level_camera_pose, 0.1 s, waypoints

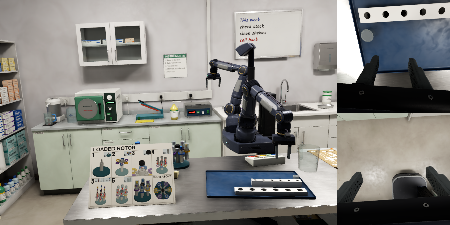R 412 267 2612, -2 96 27, 100 0 7, 110. L 600 548 1430, 0 100 1, -97 0 26, 50. Base. Camera 690, -1 19 98, 100 4 0
R603567903498596527600500507110 L650637607500600501403500526050 B500500500

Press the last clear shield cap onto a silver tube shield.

L661641602500600500403500522050
